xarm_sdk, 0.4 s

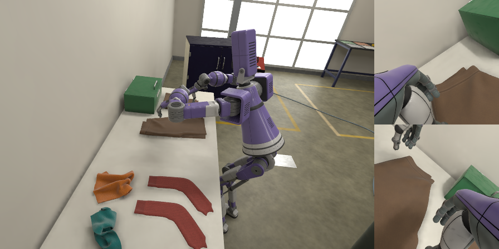R 519 -51 133, 0 0 -100, 72 70 0, 46, tips 15 18 124, 21 77 125, 4 82 125, -13 81 122. L 517 226 142, 1 0 -100, -80 -60 -1, 47, tips 15 -17 124, 21 -79 125, 4 -81 125, -13 -81 122. Base. Camera -389 1314 991, 46 -70 -54, -80 -60 9
right.set_servo_cartesian([519.4, -50.7, 132.6, 179.9, -0.2, 134.1])
right.set_gripper_position(411)
right.move_thumb(14.9, 18.2, 123.9)
right.move_index(21.0, 77.4, 125.2)
right.move_middle(3.8, 81.8, 125.0)
right.move_ring(-12.6, 81.3, 122.0)
left.set_servo_cartesian([516.9, 225.8, 142.3, -179.6, -0.1, -53.0])
left.set_gripper_position(420)
left.move_thumb(15.0, -17.4, 124.1)
left.move_index(20.5, -79.0, 125.3)
left.move_middle(4.0, -80.7, 125.0)
left.move_ring(-12.6, -81.3, 121.6)
base.move(0.0, 0.0, 0.0)

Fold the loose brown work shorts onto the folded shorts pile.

right.set_servo_cartesian([533.8, -6.8, 112.4, 179.8, -0.8, 133.2])
right.set_gripper_position(458)
right.move_thumb(15.2, 13.4, 124.1)
right.move_index(21.0, 80.3, 125.4)
right.move_middle(3.8, 80.7, 125.3)
right.move_ring(-12.6, 81.0, 122.0)
left.set_servo_cartesian([461.3, 217.9, 119.6, -180.2, -0.6, -53.9])
left.set_gripper_position(460)
left.move_thumb(15.0, -13.4, 124.1)
left.move_index(20.5, -80.0, 125.3)
left.move_middle(4.0, -80.7, 125.2)
left.move_ring(-12.6, -81.0, 121.6)
